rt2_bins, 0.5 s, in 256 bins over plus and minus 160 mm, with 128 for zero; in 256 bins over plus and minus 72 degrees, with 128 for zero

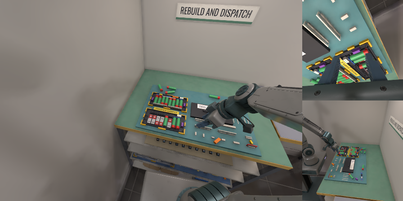R 364 -1 121, 21 35 -91, -86 51 0, 46. Base. Camera 3 165 586, 69 13 -72, 18 -98 0

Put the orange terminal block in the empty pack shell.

0 111 63 131 147 117 103 148 128 128 128
